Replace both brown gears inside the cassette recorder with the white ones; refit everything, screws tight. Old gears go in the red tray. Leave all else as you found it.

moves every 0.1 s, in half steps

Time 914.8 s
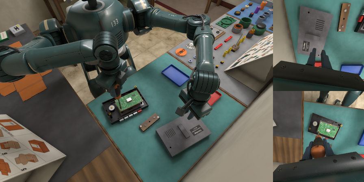C555 R475618330497600501553501585031e401574327 L544642315500600500455500589018e557593389

R499508498498568501500e494486507 L500500500
R499508498498596501500e494480511
R499508496500610500500e492478512
R499508496500616500500e490478512
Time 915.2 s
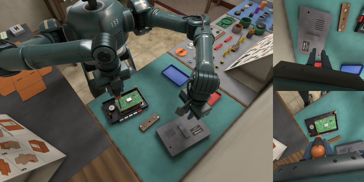C555 R474618330498600502594501533031e400570329 L544642315500600500455500589018e557593389

R497506499498620501500e490476512
R498506501498620501500
R497506499498616501500e491474516
R497506499500618500500
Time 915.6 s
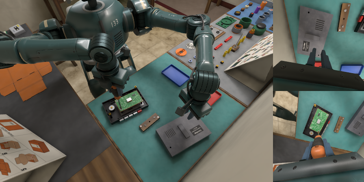C555 R474618329500600502587501452031e398565332 L544642315500600500455500589018e557593389

R498506501498618501500
R498506501499620503500e499466524
R501506502499618503500
R501506502498618501500
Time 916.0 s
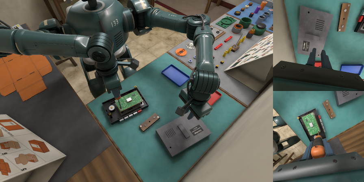C555 R474618330502600500522500403031e397559336 L544642315500600500455500589018e557593389

R501506502498618501500e505464530
R501506502500618500500
R501508502498618501500
R501508502498618501500e517464539
